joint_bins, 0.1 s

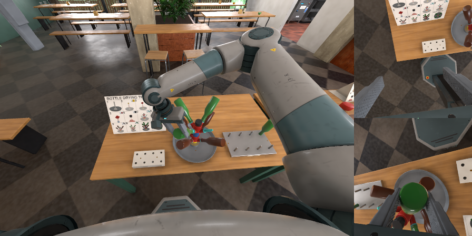R joints 99 8 -106 115 -79 93 -54, 430 -42 336, -6 -36 -93, 36 86 -36, 52. L joints -9 138 33 102 140 -94 32, 447 359 723, 0 0 -100, 0 -100 0, 128. Torso joints 878. Base. Camera 132 -3 818, 64 -5 -77, -7 -100 0

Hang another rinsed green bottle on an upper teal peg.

126 130 126 127 125 127 126 75 128 128 128 128 128 128 128 255 128 128 128 128
